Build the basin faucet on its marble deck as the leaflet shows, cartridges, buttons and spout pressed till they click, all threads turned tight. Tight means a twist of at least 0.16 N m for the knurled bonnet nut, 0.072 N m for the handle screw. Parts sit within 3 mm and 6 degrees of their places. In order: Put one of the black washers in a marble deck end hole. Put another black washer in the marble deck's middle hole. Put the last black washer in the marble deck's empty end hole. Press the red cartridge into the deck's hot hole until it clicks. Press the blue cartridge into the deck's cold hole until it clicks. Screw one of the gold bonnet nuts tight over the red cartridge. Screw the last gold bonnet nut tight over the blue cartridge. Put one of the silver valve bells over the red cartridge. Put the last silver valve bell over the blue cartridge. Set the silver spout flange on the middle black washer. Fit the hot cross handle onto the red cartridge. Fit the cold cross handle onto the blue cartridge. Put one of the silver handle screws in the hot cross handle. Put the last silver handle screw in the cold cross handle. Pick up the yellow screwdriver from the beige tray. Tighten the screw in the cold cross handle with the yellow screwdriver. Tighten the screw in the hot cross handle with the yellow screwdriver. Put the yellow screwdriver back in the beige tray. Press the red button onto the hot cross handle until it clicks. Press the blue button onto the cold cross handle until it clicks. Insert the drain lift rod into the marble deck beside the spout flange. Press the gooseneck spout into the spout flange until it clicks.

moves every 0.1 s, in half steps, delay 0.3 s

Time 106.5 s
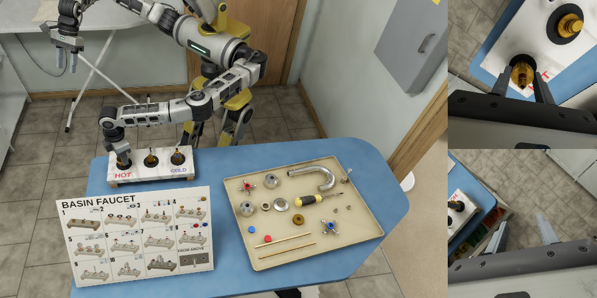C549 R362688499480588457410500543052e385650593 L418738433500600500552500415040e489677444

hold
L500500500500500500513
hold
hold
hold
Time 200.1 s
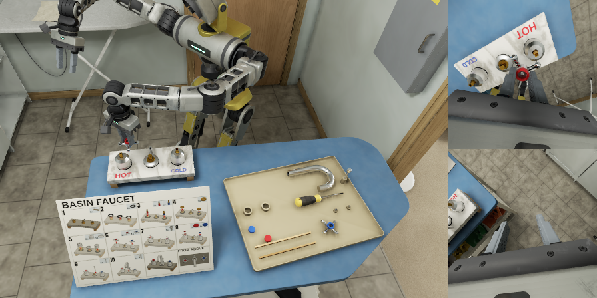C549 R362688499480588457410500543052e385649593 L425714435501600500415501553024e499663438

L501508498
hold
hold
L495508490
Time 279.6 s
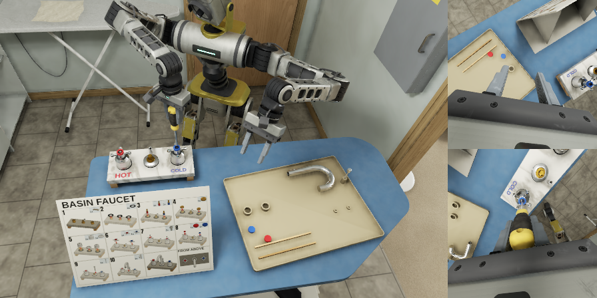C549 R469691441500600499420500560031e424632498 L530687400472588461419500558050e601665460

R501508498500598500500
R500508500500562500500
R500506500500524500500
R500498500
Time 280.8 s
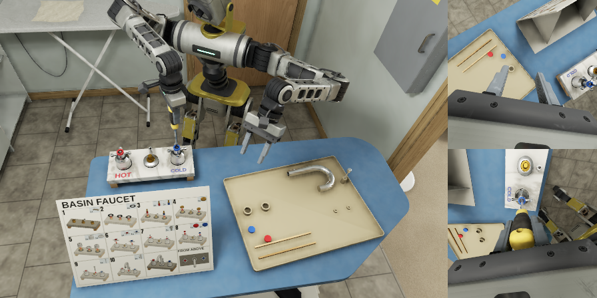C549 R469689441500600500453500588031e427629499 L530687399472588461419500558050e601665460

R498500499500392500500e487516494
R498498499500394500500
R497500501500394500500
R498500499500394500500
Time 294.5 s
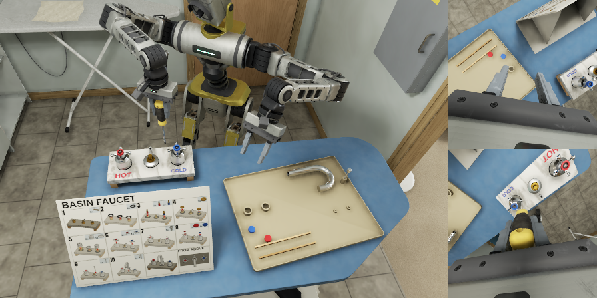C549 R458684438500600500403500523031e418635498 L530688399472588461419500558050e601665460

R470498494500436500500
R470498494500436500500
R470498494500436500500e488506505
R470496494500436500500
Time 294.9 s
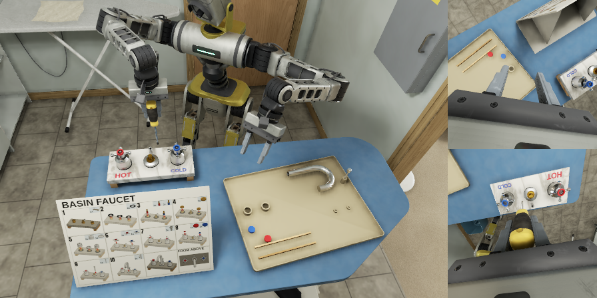C549 R452683437500600501403500475031e415638498 L530688399472588461419500558050e601665460

R470496494500434500500
R470498494500434500500
R470498494500436500500
R472498495500436500500
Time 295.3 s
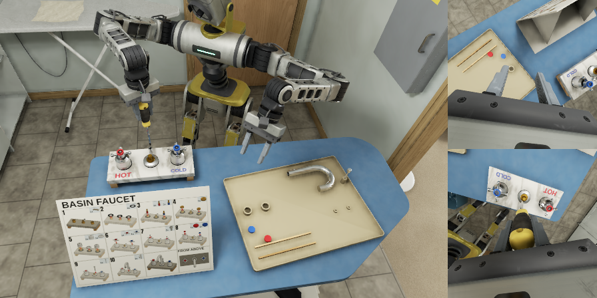C549 R445683436500600500426500433031e412640498 L530688399472588461419500558050e601665460

R470498494500436500500
R470496494500436500500
R470496494500436500500
R470498494500436500500
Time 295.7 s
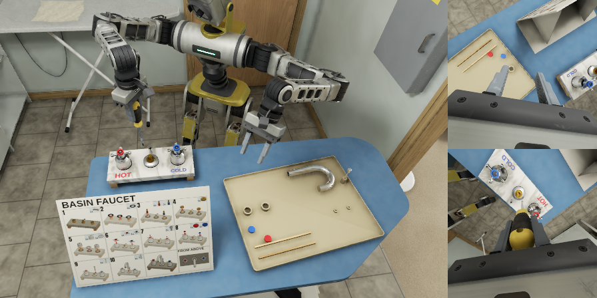C549 R439682434500600500466500406031e409643498 L530688399472588461419500558050e601665460

R470498494500436500500
R470496494500436500500
R470498494500436500500
R470498494500436500500
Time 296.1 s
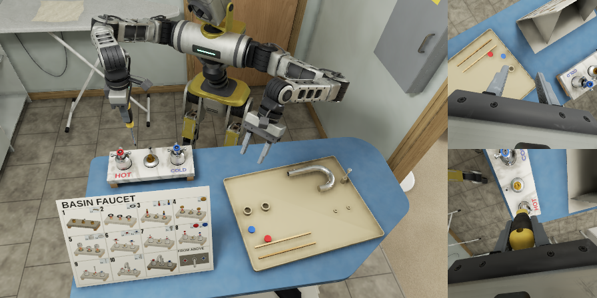C549 R432682433500600500513500401031e408645498 L530688399472588461419500558050e601665460

R470498494500434500500
R470496494500436500500
R470498494499438502500
R472498495499440502500
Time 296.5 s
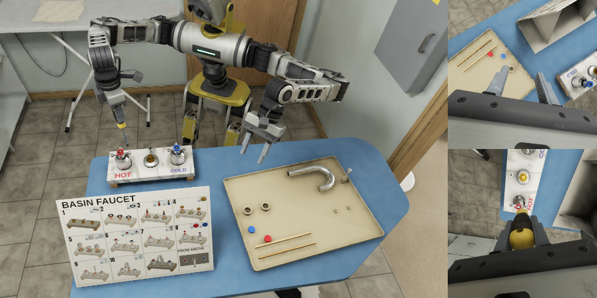C549 R426681432500600500553500415031e407647498 L530688399472588461419500558050e601665460

R480506498500454500500
R486512498500470500500
R492510498500484500500
R498502499
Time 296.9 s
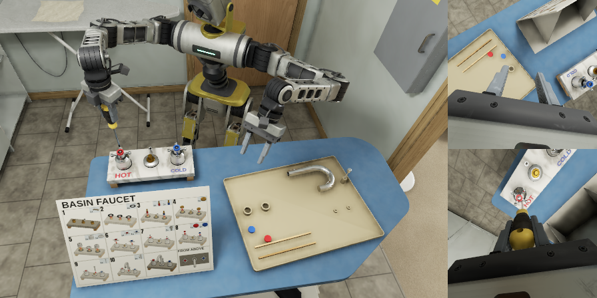C549 R419681430500600500588500453031e406648498 L530688399472588461419500558050e601665460

hold
hold
hold
hold
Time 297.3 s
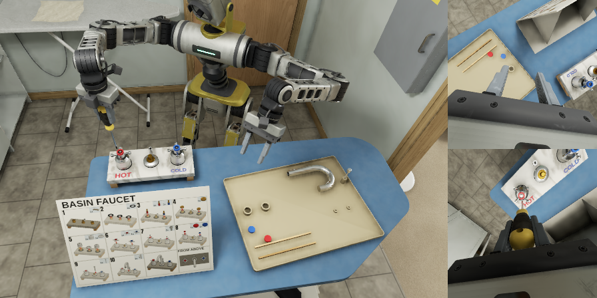C549 R417683430500600500594500467031e406649498 L530688399472588461419500558050e601665460

R501502503500492500500
R503504505500482500500
R503508505500474500500e494496506
R502510507500468500500
R501510509500466500500
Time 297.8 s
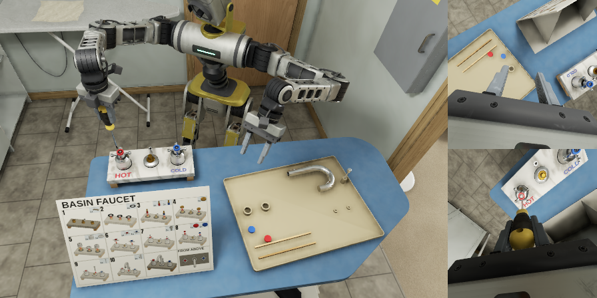C549 R417683430500600500596500471031e405649498 L530688399472588461419500558050e601665460

R502512507500468500500
R503516505502476501500
R503520503502484501500
R501520503
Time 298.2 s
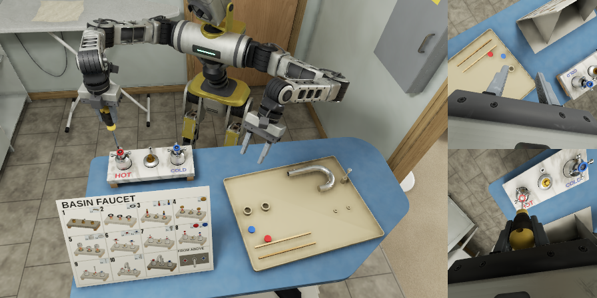C549 R418685432500600500600500494031e403649500 L530688399472588461419500558050e601665460

R499516502
R498514499
R500514500500506500500
R500510500500542500500
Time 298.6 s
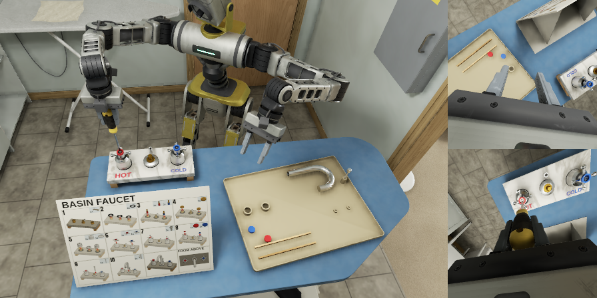C549 R418689432500600501600500504031e401651500 L530688399472588461419500558050e601665460

R498508499500582500500
R498508499500600500500
R497508501500604500500
R497508501501604498500
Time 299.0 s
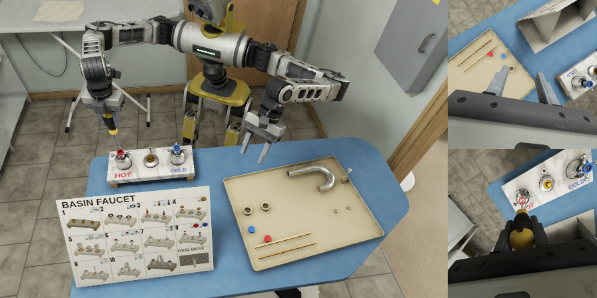C549 R418690432500600500600500491031e401652500 L530687400472588461419500558050e601665460

R497508501501604498500
R499508502500604500500
R499508502500606500500e499492504
R499508502501606498500e499492504
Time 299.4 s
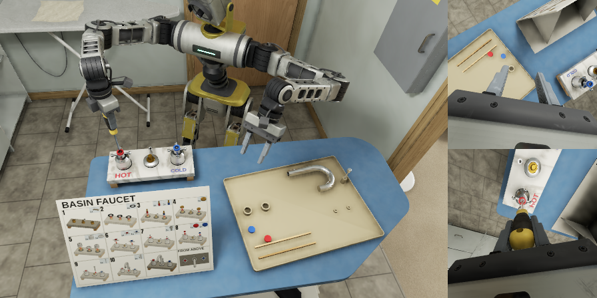C549 R418690433500600500559500419031e400651501 L530688400472588461419500558050e601665460

R500508500501604498500e501492504
R502508501501604498500
R502508501500604500500
R502508501500604500500
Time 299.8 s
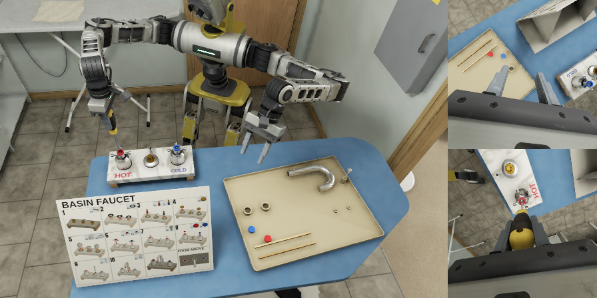C549 R418690433500600500485500401031e400650502 L530687400472588461419500558050e601665460

R500508500501604498500
R500508500501604498500
R502508501500604500500
R503508499500604500500
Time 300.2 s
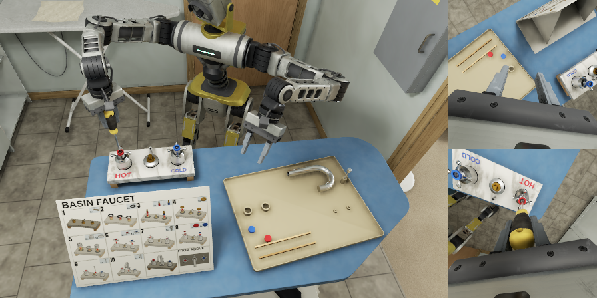C549 R418690433500600500421500439031e401648503 L531687400472588461419500558050e601666460

R503508499501604498500e504488501
R501508498501606498500e506486502
R503508499500606500500
R503508499500604500500
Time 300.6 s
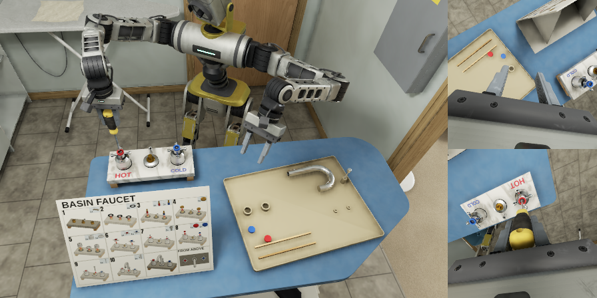C549 R418690434500600499401500511031e401647503 L531687400472588461419500558050e601666460

R501508496500604500500
R501508496500604500500
R501508496500604500500
R499508497500604500500
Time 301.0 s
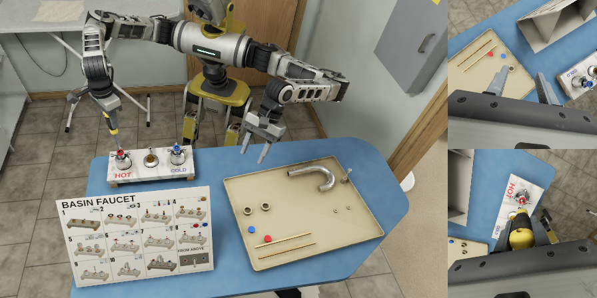C549 R419690433500600499437501578031e402644504 L531688400472588461419500558050e601666460

R499508497501598498500
R499508497501562498500
hold
hold
